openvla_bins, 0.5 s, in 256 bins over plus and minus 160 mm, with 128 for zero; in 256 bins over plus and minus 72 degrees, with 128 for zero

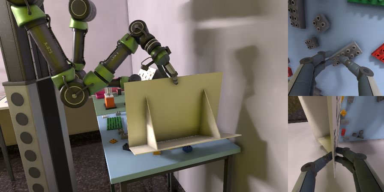R 121 -62 804, 52 77 37, -31 -23 92, 0, tips 0 -11 144, 12 6 146, -12 2 144. L -14 141 1220, 25 97 2, -25 4 97, 15, tips 0 17 145, 12 -16 146, -12 -15 146. Base. Camera 492, -6 -96 -26

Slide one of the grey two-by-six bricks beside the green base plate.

128 128 128 128 128 128 0 128 128 128 128 128 128 128 128 128 92 133 116 128 128 128 31 128 128 127 128 128 128 128 128 128 128 128 128
